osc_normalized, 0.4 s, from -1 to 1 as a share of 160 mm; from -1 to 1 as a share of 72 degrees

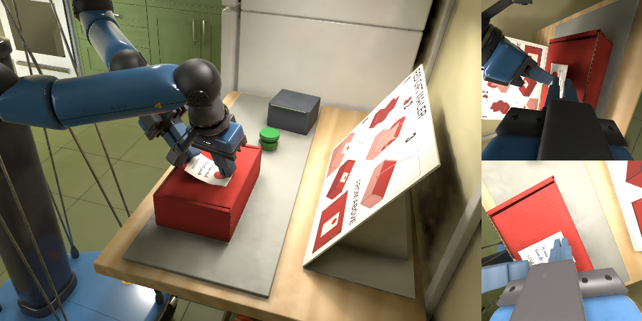R 475 27 101, 10 37 -92, 98 -20 3, 2. L 396 20 116, 76 -30 -58, -61 -4 -79, 12. Base. Camera 703 -573 547, -26 79 -56, 94 34 4

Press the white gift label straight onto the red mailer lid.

[-0.107, -0.009, 0.079, 0.000, 0.000, 0.000, 0.87, -0.083, 0.286, 0.174, 0.044, 0.078, 0.000, 0.36, 0.000, 0.000, 0.000]
